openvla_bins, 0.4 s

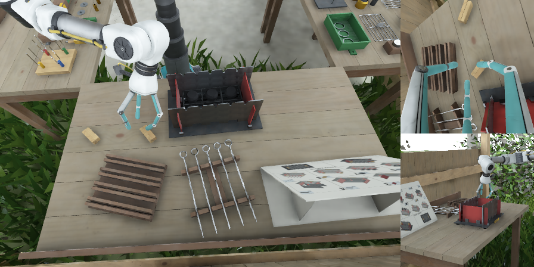R -213 -35 687, -30 68 66, 67 -34 66, 55, tips 0 -34 199, 30 17 200, -29 17 200. Base. Camera 697, -4 -45 -89

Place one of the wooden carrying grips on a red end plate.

128 131 132 129 129 130 80 128 128 128 128 128 128 128 128 128 128 128 128
